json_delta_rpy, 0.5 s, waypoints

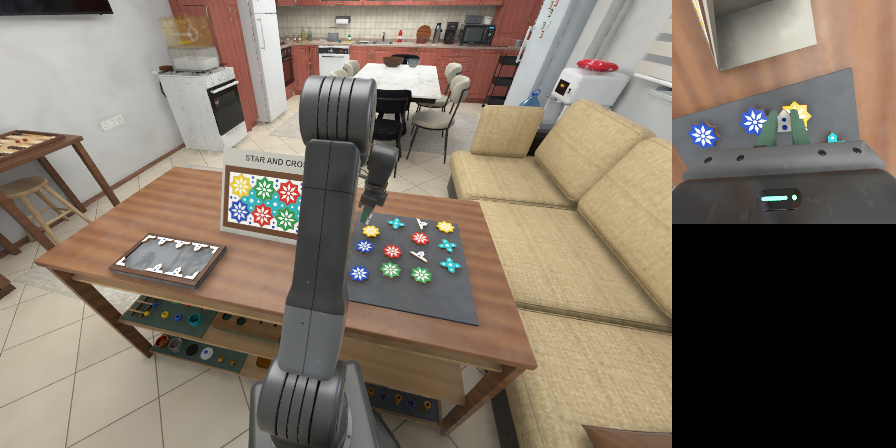R 562 -261 91, 11 14 -98, 81 -59 0, 18. Base. Camera -85 -19 633, 75 -16 -64, -21 -98 0

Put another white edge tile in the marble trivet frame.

{"arm": {"position": {"x": -85.0, "y": 108.9, "z": 14.9}, "rotation": {"roll": 0.5, "pitch": 0.3, "yaw": 2.8}, "grip": 0.08}, "base": {"forward": 0.0, "left": -0.1, "turn_left": 0.0}}
